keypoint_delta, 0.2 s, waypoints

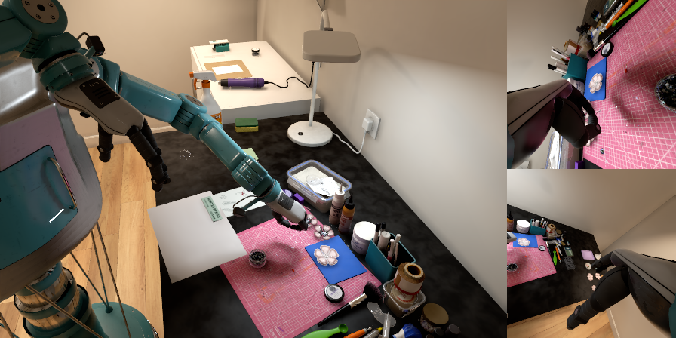R -182 311 420, 0 100 0, 87 0 -50, 96, tips 15 -12 123, 21 106 124, 4 106 125. L 108 705 671, 14 94 30, -91 0 41, 0, tips 18 -38 106, 19 -53 107, 6 -44 69. Camera 754, 0 60 80, 100 0 0

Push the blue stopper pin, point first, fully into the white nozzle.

R500500500 L499498499504499502503499501t500498499i500501499m500500500
